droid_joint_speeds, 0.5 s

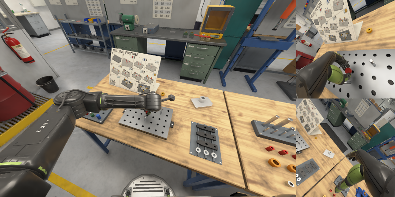R joints 32 111 13 95 111 -96 10, 310 -471 476, 0 0 -100, 100 0 0, 96, tips 15 -12 123, 21 106 124, 4 106 125, -13 107 122, -28 104 102. L joints 78 12 -93 101 42 -99 107, 474 -4 73, 0 1 -100, -94 -34 0, 14, tips 15 -31 124, 24 -60 125, 6 -59 125, -10 -42 56, -22 -41 51. Torso joints 462. Base. Head -1 46. Camera 103 -5 572, 69 -1 -72, -2 -100 0

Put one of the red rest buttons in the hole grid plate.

[0.00, 0.00, 0.00, 0.00, 0.00, 0.00, 0.00, 0.00, 0.000, 0.000, 0.000, 0.000, 0.000, 0.000, 0.000, 0.000, 0.000, 0.000, 0.000, 0.000, 0.000, 0.000, 0.000, -0.02, 0.00, -0.02, -0.01, -0.03, 0.02, 0.01, 1.00, 0.000, 0.000, 0.000, 0.000, 0.000, 0.000, 0.000, 0.000, 0.000, 0.000, 0.000, 0.000, 0.000, 0.000, 0.000, 0.000, 0.000, 0.000, 0.000, 0.00, 0.00]
